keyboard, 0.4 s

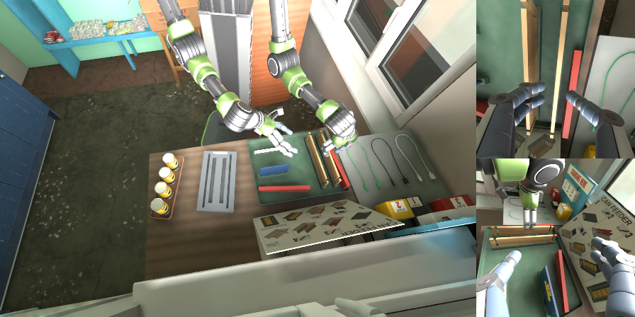R 165 679 404, 79 52 -32, -10 -40 -91, 109, tips 0 -64 146, 12 62 147, -12 62 147. L 379 833 440, -6 100 -2, 99 6 15, 32, tips 0 25 145, 12 -24 146, -12 -24 146. Base. Camera 1734, -3 90 44, 100 4 0

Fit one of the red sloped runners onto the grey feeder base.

L> f27 x13 thumb 0 -5 0 index 0 5 0 middle 0 5 0
